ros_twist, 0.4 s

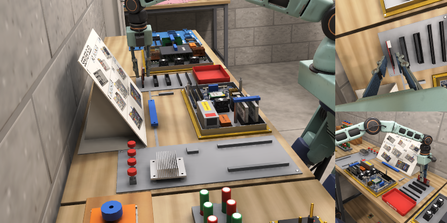R 616 -398 55, 0 -17 -98, -100 -1 0, 30. Base. Camera 632 1080 511, -7 -92 -40, -99 10 -6

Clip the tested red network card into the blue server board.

twist: {linear: {x: 0.001, y: -0.001, z: -0.002}, angular: {x: 0.00, y: 0.00, z: 0.00}}
gripper: {position: 0.000}
cmd_vel: {linear: {x: 0.000, y: 0.000}, angular: {z: 0.000}}
